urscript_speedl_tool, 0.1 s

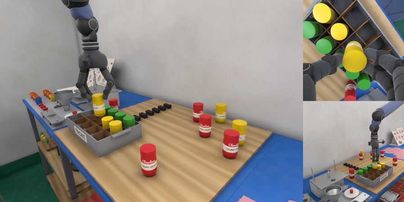R -229 202 710, -1 100 0, -100 -1 5, 36, tips 0 -30 176, 15 29 178, -15 29 178. Base. Camera 388, -2 32 95, 100 5 0

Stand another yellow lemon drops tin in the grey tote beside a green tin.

speedl(in_tool([0.001, -0.001, 0.151, 0.00, 0.00, 0.00]), a=5)
rq_move(219)
set_thumb([0.000, 0.000, 0.000])
set_index([0.000, 0.000, 0.000])
set_middle([0.000, 0.000, 0.000])
set_base([0.000, 0.000, 0.00])
